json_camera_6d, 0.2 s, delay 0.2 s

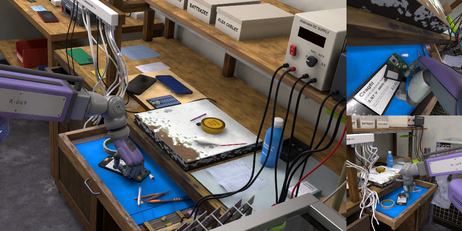R -150 188 1551, -34 84 43, 86 46 -21, 4, tips 18 31 104, 18 64 104, 6 36 87, -9 31 78, -18 32 70. Camera 934, 10 -87 -48
{"arm": {"position": [-0.150, 0.188, 1.551], "rotation": [0.372, -0.300, 0.879, 0.865, 0.456, -0.210], "gripper": 0.004, "thumb": [0.018, 0.031, 0.104], "index": [0.018, 0.064, 0.104], "middle": [0.006, 0.036, 0.087], "ring": [-0.009, 0.031, 0.078], "little": [-0.018, 0.032, 0.070]}}

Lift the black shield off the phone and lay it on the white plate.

{"arm": {"position": [-0.152, 0.191, 1.546], "rotation": [0.371, -0.300, 0.879, 0.865, 0.456, -0.210], "gripper": 0.004, "thumb": [0.017, 0.031, 0.104], "index": [0.018, 0.064, 0.105], "middle": [0.006, 0.036, 0.087], "ring": [-0.009, 0.031, 0.078], "little": [-0.018, 0.032, 0.070]}}
